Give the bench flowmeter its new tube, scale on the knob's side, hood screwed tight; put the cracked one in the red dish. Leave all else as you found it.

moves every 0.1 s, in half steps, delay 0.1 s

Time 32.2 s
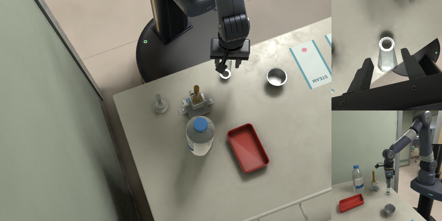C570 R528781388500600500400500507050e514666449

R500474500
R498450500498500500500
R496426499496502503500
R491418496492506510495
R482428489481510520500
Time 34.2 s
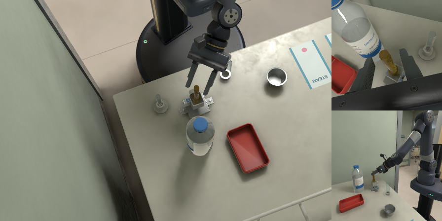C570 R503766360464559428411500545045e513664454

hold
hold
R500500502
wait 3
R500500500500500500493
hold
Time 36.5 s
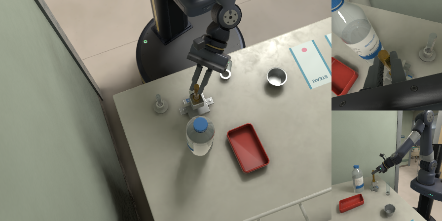C570 R503764359463559428411500546014e513665453

R512454490494514477500
R525466479488528457500
R539488466484542436500
R551510458483554420500
R558526453486562411500
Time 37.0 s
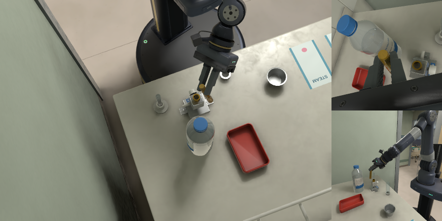C570 R509756354469565431433536564014e513663458

R559536455488562413500
R559542455492566412500
R557544457494568414500
R555548457499570415500
R554550460501570418500
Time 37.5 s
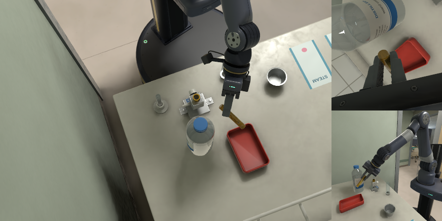C570 R525767341487578439525562574014e517669444

R550554462504572420500
R547556467506572422500
R538560473509566429500
R529560478510558441500
R516548489507540462500
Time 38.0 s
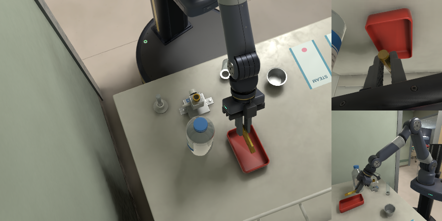C570 R538783332507584446593514533014e519679428

R508530497505520481500
R502516500502508491500
hold
hold
hold
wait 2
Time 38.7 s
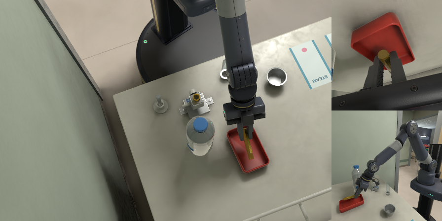C570 R540789330511584447598500519014e520683423

R501498504
hold
hold
R498498502
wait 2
R498504500
R498514500
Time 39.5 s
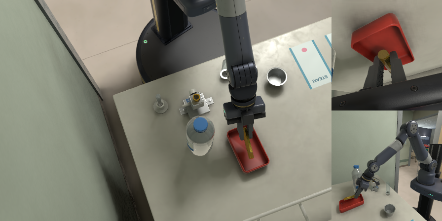C570 R540789331511584447598500520014e520683423

R498526500
R498532502498500500500
R498532502
R500528502
R500520502
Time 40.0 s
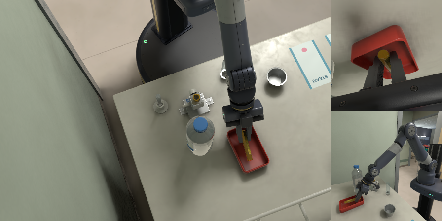C570 R540796331511584447598500520014e521686420

R500508502
R498502500
R498500500
hold
hold
R500498502500500500512
